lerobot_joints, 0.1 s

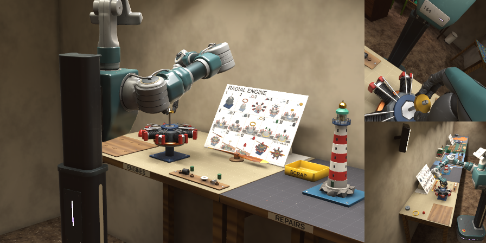R joints 107 16 -109 75 -34 96 70, 469 21 997, -4 -1 -100, -97 26 3, 28, tips 15 24 124, 24 67 125, 6 68 125, -10 43 56, -22 42 51. Torso joints 638. Base. Camera -1358 -1100 1433, 84 49 -22, 50 -86 0
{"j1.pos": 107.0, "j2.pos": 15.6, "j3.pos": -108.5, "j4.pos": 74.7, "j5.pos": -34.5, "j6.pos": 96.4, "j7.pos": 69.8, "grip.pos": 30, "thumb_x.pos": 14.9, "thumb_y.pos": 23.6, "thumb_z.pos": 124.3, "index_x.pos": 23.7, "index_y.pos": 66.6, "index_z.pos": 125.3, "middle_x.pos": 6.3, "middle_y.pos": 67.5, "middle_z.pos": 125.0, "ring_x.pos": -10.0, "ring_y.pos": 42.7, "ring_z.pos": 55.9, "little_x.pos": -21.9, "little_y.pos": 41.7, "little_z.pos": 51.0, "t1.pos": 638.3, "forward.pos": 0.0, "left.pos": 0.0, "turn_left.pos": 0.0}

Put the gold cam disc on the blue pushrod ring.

{"j1.pos": 104.1, "j2.pos": 15.7, "j3.pos": -109.5, "j4.pos": 75.5, "j5.pos": -36.7, "j6.pos": 93.7, "j7.pos": 68.8, "grip.pos": 14, "thumb_x.pos": 16.7, "thumb_y.pos": 41.5, "thumb_z.pos": 119.4, "index_x.pos": 22.5, "index_y.pos": 57.5, "index_z.pos": 122.9, "middle_x.pos": 6.1, "middle_y.pos": 60.4, "middle_z.pos": 122.7, "ring_x.pos": -10.1, "ring_y.pos": 43.0, "ring_z.pos": 55.8, "little_x.pos": -21.3, "little_y.pos": 41.2, "little_z.pos": 51.4, "t1.pos": 639.0, "forward.pos": 0.0, "left.pos": 0.0, "turn_left.pos": 0.0}
